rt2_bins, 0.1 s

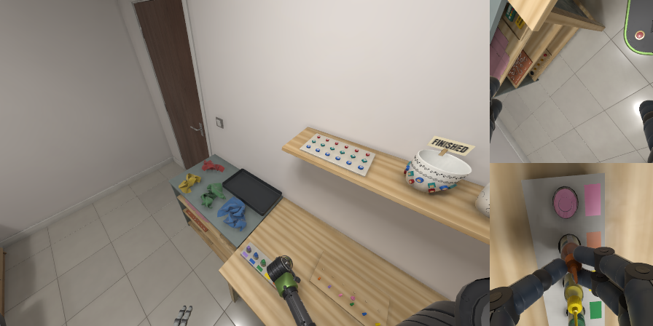R 371 -195 865, -5 1 -100, -72 69 4, 4, tips 0 -12 144, 12 10 146, -12 7 146. L 165 212 1011, 48 -5 -88, -87 8 -48, 126, tips 0 75 145, 12 -74 147, -12 -74 147. Base. Camera 114 -3 1845, 76 -3 -65, -4 -100 0

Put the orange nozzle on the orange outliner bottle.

0 129 128 128 127 128 86 255 128 128 128 128 128 128 128 128 128 128 128 128 128 128 128 0 128 128 128 128 128 128 128 128 128 128 128 128
